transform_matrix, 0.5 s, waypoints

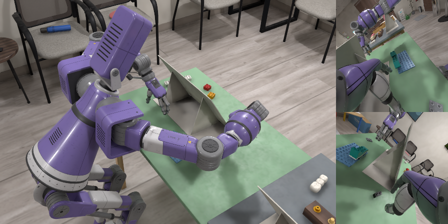R 587 -272 826, 12 -1 -99, 7 100 0, 20, tips 15 22 124, 15 71 125, 6 43 74, -10 40 66. L 378 62 831, 0 0 -100, -27 96 0, 96, tips 15 12 123, 24 -105 124, 7 -106 125, -10 -40 66. Base. Camera -279 -1068 1913, 41 64 -65, 84 -54 -1
right matrix: -0.990 0.070 0.123 0.587 0.070 0.998 -0.006 -0.272 -0.123 0.002 -0.992 0.826; gripper: 0.020; thumb: 0.015 0.022 0.124; index: 0.015 0.071 0.125; middle: 0.006 0.043 0.074; ring: -0.010 0.040 0.066
left matrix: -0.964 -0.267 -0.002 0.378 -0.267 0.964 0.001 0.062 0.002 0.002 -1.000 0.831; gripper: 0.096; thumb: 0.015 0.012 0.123; index: 0.024 -0.105 0.124; middle: 0.007 -0.106 0.125; ring: -0.010 -0.040 0.066
base: 0.000 0.000 0.000

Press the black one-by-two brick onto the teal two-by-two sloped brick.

right matrix: -0.838 -0.399 0.373 0.581 -0.364 0.917 0.162 -0.260 -0.406 0.000 -0.914 0.811; thumb: 0.015 0.022 0.125
left index: 0.024 -0.106 0.125; middle: 0.006 -0.105 0.126
